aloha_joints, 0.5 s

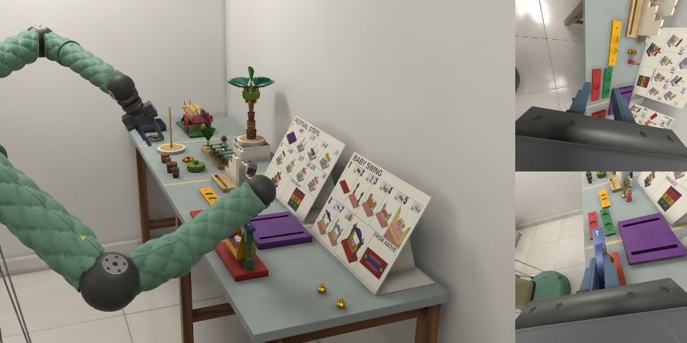R joints 46 49 -49 95 -70 64 -62, 804 -212 170, 5 82 -57, 100 -6 1, 11. L joints 105 60 -113 131 -119 68 -24, 677 241 274, 47 -3 -88, 86 -21 47, 38. Torso joints 751. Base. Camera 209 -1742 867, 37 87 -33, 92 -39 0
[1.837, 1.044, -1.966, 2.287, -2.069, 1.186, -0.423, 0.35, 0.798, 0.863, -0.858, 1.661, -1.227, 1.111, -1.082, 0.10, 0.751, 0.000, 0.000, 0.000]

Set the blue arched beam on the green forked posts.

[1.837, 1.044, -1.966, 2.286, -2.068, 1.186, -0.424, 0.35, 0.797, 0.861, -0.859, 1.660, -1.229, 1.110, -1.083, 0.31, 0.751, 0.000, 0.000, 0.000]
